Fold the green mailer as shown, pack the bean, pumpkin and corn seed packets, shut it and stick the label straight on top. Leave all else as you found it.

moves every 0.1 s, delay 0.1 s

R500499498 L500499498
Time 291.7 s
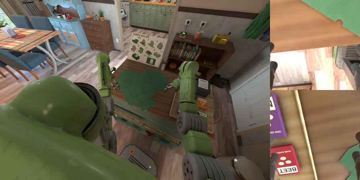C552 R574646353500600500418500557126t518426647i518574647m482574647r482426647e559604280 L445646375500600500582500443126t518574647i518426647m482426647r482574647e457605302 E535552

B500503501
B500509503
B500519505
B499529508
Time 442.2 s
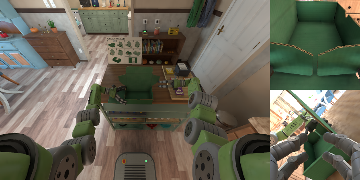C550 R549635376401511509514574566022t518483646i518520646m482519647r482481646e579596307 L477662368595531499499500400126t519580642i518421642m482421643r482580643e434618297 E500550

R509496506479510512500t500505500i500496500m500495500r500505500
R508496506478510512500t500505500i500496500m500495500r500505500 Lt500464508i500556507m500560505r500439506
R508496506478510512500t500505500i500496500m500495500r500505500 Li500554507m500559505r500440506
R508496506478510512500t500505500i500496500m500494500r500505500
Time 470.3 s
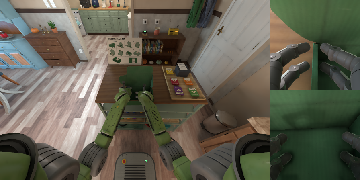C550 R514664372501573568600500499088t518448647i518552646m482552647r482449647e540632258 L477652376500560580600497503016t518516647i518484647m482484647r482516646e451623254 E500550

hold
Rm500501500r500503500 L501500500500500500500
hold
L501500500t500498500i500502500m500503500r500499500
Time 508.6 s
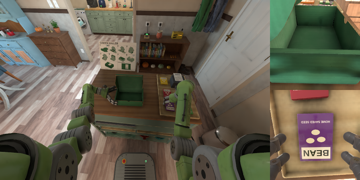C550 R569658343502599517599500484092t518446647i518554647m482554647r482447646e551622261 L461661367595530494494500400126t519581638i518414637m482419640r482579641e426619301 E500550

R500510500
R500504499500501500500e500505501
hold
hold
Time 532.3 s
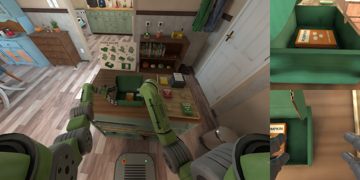C550 R519637354503585553600500494092t518446647i518554647m482554647r482446647e540618256 L461660367595530494494500400126t518581638i518414637m482419640r482579641e426616302 E500550

R506500499
hold
Lt501481507i499526511r499428503
hold
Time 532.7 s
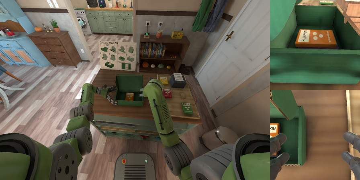C550 R522637354503585553600500494092t518446647i518554647m482554647r482446647e541618255 L461660367595530494494500400126t518581638i518414637m482419640r482579641e426616302 E500550

R503500502t500503500i500498500m500498500r500503500
R514500517t500505500i500496500m500495500r500505500
R525499533500501500500i500496500e499499527
R531499542i500496500m500496500r500504500e500497535
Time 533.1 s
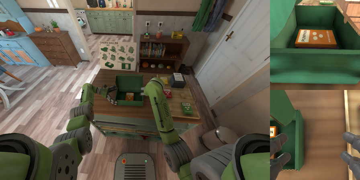C550 R525637358504585553600500493086t518450647i518552647m482551647r482449647e541618257 L461660367595530494494500400126t518581638i518414637m482419640r482579641e426615302 E500550

R533499543500501500500i500497500e503495536
R533499543501502500500i500495500m500495500r500505500e505494537 Le501501499
R533498543t500513499i500478498m500477498r500523498
R533498543501501500500t500499500i500499500m500498500r500502500
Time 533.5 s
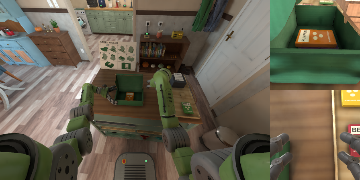C550 R538637376505585552600500491079t518451647i518547647m482547647r482453647e542615271 L461659367595530494494500400126t519581638i518414637m482419640r482579641e426615301 E500550

R534498543501501500500t500498500i500505500m500505500r500495500
R533499543501502500500t500494500
R533499543
R533498543
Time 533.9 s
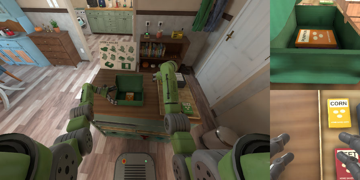C550 R551636393505585552599500489079t518452647i518547647m482546647r482454647e546610286 L461659366595530494494500400126t519581638i518414637m482419640r482579641e426615301 E500550

R533498544501501500500
R533498544501502500500
R531500542
R527509536502501499500
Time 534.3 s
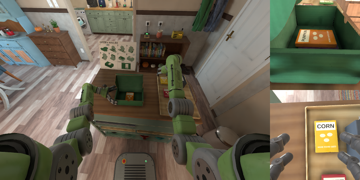C550 R565636411506586551599500488080t518452647i518548647m482547647r482453646e552601302 L461659366595530494494500400126t519581638i518414637m482419640r482579641e426615301 E500550

R522518528502501499500
R513516515
hold
hold
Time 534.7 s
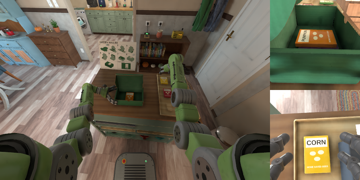C550 R572641421507585552599500487080t518452647i518548647m482547647r482453646e556594312 L461659366595530494494500400126t519581638i518414637m482419641r482579641e426615300 E500550

hold
R500500500
hold
R501510499 Le500494502
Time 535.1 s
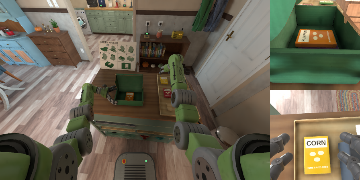C550 R572641421507585553599500487080t518452647i518548647m482547647r482453646e556594312 L461659366595530494494500400126t519581638i518414637m482419640r482579641e426615301 E500550

R501527498
R502539497
R502539497
R501530498
